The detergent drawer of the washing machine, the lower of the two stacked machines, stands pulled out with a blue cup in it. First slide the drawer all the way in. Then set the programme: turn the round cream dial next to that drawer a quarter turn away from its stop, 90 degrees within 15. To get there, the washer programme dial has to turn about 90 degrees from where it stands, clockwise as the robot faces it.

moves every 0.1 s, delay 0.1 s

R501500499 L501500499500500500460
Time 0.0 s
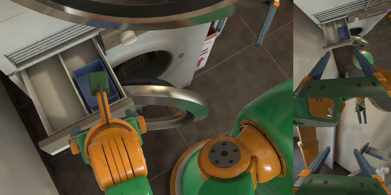C572 R555672337460507409408498540080e608642358 L485645284481590540594505533080e517597214

L500503501500500499460
L498509503501500497460e486508501
L496519507501501493460e477512503
L495530510502502490470
L496539511503501490500
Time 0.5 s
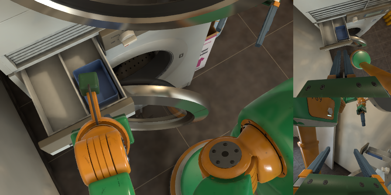C572 R555672336460507409409498540080e608642358 L483652286489591541595497532000e512600215

L499544509503501491500
L501545507504501493500e484506507
L502545504505500495500
L502545502505500497500
L502546500504500499500
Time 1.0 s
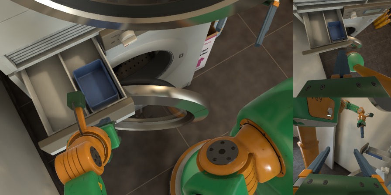C572 R555672336460507409409498540080e608642358 L482677291504588548594480529000e501605219

L501545498504500500500
L501542497505500501500
L500533497504499502500
L499521497502499502500
L499511496
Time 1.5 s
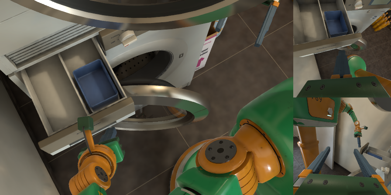C572 R554672336460507409409498540080e608642358 L483700291505583555594477526000e493613224

L500504497500500501500
hold
hold
hold
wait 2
L501499500
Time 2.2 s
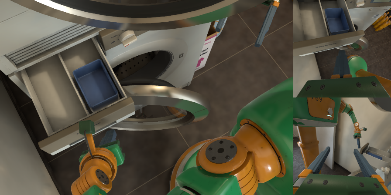C572 R555672336460507409408498540080e608642358 L483701290504583555594478526000e492614224

hold
hold
L501500500
L497500506501500501500
L493499514503500502500
L489499522504500502500
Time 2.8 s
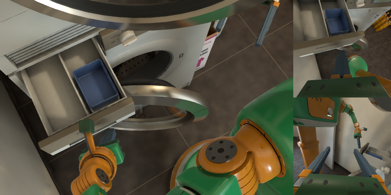C572 R555672336460507409408498540080e608642358 L482701291504583556594478526000e491614225

L484500528505500503500
L479499536506500504500
L475499543507500505500
L473499546508500506500
L473499546509500506500
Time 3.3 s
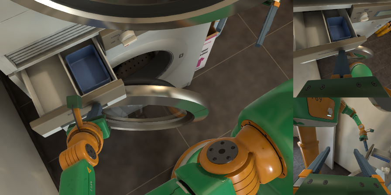C572 R555672336460507409409498540080e608642358 L472701309500577563595481524000e485623234

L475498542508499505500
L478498536507499504500
L483499527506500504500
L487499519504500504500
L491499513503499503500
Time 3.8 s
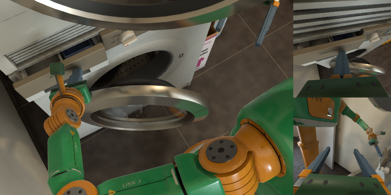C572 R555672337460507409409498540080e608642358 L460701331495568573597485521000e481634247

L493499510
L496499505502500501500
hold
hold
L500500500500499500500
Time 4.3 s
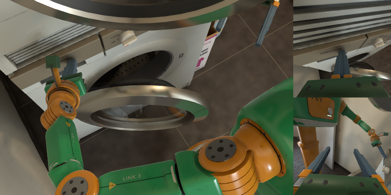C572 R555672337460507409408498540080e608642358 L457701336493566575597487521000e481637251

hold
hold
L499500502
L498500504
hold
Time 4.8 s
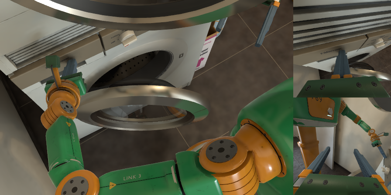C572 R555672336460507409408498540080e608642358 L457701336493566575597487521000e481637251

hold
hold
L501499502503499501500
L504498500506498502540
L511496498509497502540
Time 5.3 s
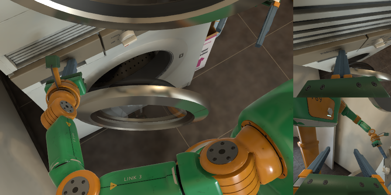C572 R555672336460507409408498540080e608642358 L457701336493566575597487521000e481637251

L513495496511495502540
L515497497511496501531
L517498497510496502500
L522498499511495503500
L528499503513494503500e522531488
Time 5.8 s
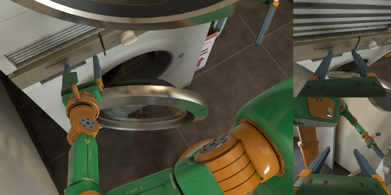C572 R554672337460507409408498540080e608642358 L464700335484549586595486526063e485642242

L533501506515493504500
L534502507515492504500
L535503510515491504500
L536504513515491504500
L533503514515491505500
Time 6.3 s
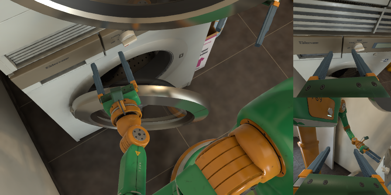C572 R555672336460507409408498540080e608642358 L481701339468523592592484536063e502662239

L528503514513492505500
L520502511509494503500
L511500507506496502500
L505500502
hold
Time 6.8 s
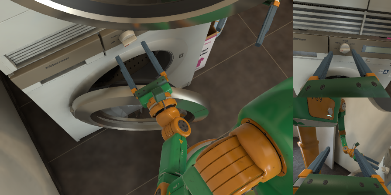C572 R555672337460507409408498540080e608642358 L494702345454500589587482546063e517673250

hold
hold
L500500500
hold
L500500505
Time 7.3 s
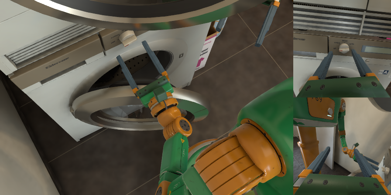C572 R555672337460507409408498540080e608642358 L494702345454500589587482545063e517673250

L498500515
L496500520
L494500519
L494500513
L497499505
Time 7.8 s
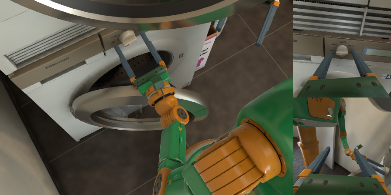C572 R555672337460507409408498540080e608642358 L493702353454500589587482545063e517674257

hold
hold
L501500499500500500460
L500500500500500500460
L500500500500500500460
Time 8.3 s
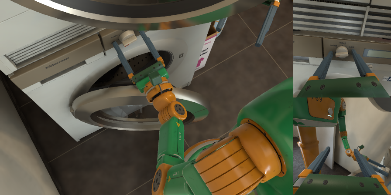C572 R555672337460507409408498540080e608642358 L492702355454500589587482545059e517674259

L501500500500500500460
hold
hold
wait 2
L501500499494500511500
L501500499488500523500
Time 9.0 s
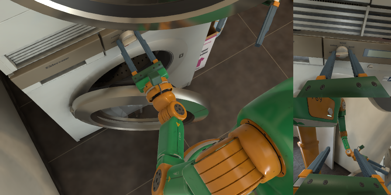C572 R555672336460507409408498540080e608642358 L492702355454500589588485546041e517674259

L501500499482500533500
L501500500478500541500
L501500500476500544500
L501500500476500545500
L501500500477500543500
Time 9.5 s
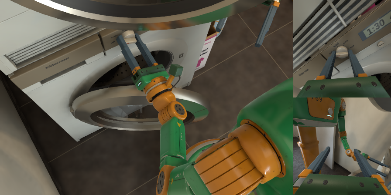C572 R555672336460507409408498540080e608642358 L492702355454500589570562537041e519675258

L501500500479500539500
L501500500482500533500
L501500500486500526500
L501500500492500514500
L501500500497500504500
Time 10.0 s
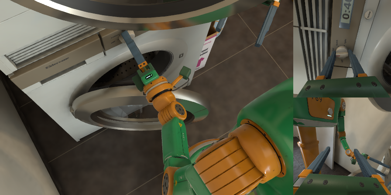C572 R555672336460507409408498540080e608642358 L492702355454500589517598509041e522675258

hold
hold
L501500500500501500522
hold
L501500500500500499500
hold
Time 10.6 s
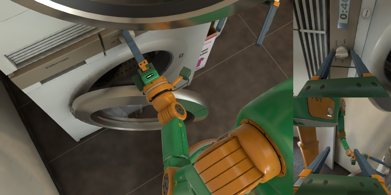C572 R555672337460507409408498540080e608642358 L492702355454500589515599508063e522675258

L501500497500500500517
L503500492
L506499486500500499500
L510498475497502498500
L513497467492505497500
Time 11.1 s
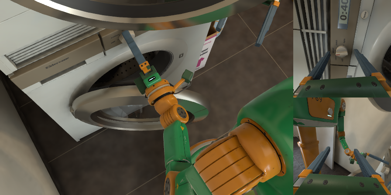C572 R555672337460507409408498540080e608642358 L493702352454501589516598507080e523675255

L511496468489506495500
L508495474489507495500e525490469
L506494484493506496500e537495486
L503495489496503498500e540498500
L501498493498501500500e525499504
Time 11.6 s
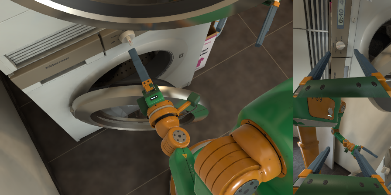C572 R555672336460507409408498540080e608642358 L498700337465521591524596488080e534671237

Le507500502
hold
hold
L500499499500500500500
Le500500501
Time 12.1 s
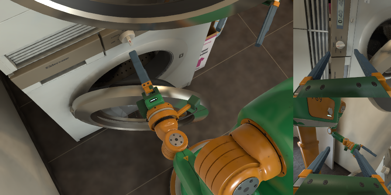C572 R555672337460507409408498540080e608642358 L499700336466523591524596485080e541671237

hold
hold
hold
hold
hold
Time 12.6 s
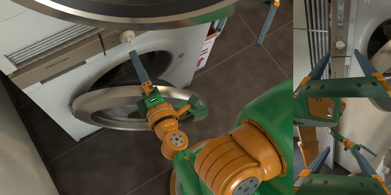C572 R555672337460507409408498540080e608642358 L499700336466523591524596485080e541671237

hold
hold
hold
hold
hold
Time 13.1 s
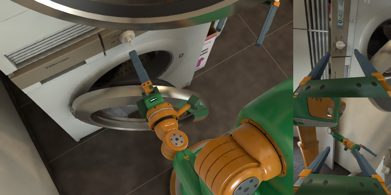C572 R555672337460507409408498540080e608642358 L499700336466523591524596485080e541671237

done
